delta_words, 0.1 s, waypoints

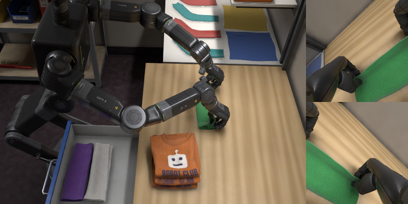R 270 1191 979, -14 99 0, 99 14 3, 0, tips 16 32 124, 21 47 125, 4 46 125, -12 47 122, -28 49 109. L 278 1192 1189, -14 99 1, -98 -14 11, 2, tips 14 -31 124, 21 -49 125, 4 -48 126, -12 -47 121, -27 -49 109. Base. Camera 2009, 0 74 68, 100 0 0

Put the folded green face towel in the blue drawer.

R down 3 tipaway 0t505545475i497476486m502488493r500500500l500501500 L right 1 down 3 away 1 tipaway 0 close 2t507454476i496526485m502514493r500499500l499499500 B500500500
